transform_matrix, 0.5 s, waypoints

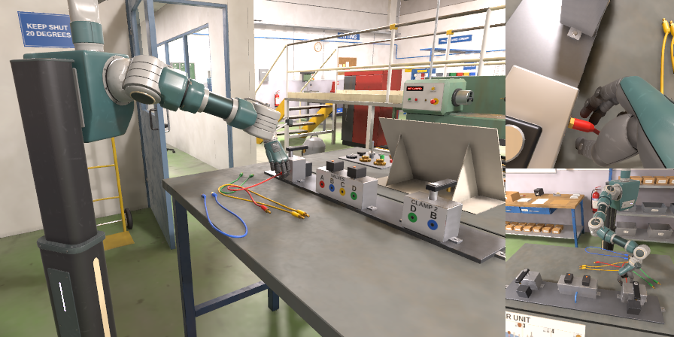R 588 -391 52, 37 4 -93, -71 -64 -31, 23, tips 14 28 124, 24 67 125, 6 66 125, -10 40 62, -21 39 56. Base. Camera -663 -704 415, 91 32 -26, 33 -95 -2
matrix: 0.604 -0.705 0.371 0.588 -0.770 -0.637 0.043 -0.391 0.206 -0.311 -0.928 0.052; gripper: 0.023; thumb: 0.014 0.028 0.124; index: 0.024 0.067 0.125; middle: 0.006 0.066 0.125; ring: -0.010 0.040 0.062; little: -0.021 0.039 0.056
base: 0.000 0.000 0.000

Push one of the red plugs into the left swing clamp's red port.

matrix: 0.588 -0.710 0.387 0.584 -0.776 -0.631 0.021 -0.387 0.229 -0.313 -0.922 0.051; gripper: 0.022; thumb: 0.014 0.028 0.125; index: 0.023 0.066 0.126; ring: -0.010 0.040 0.066; little: -0.021 0.039 0.059
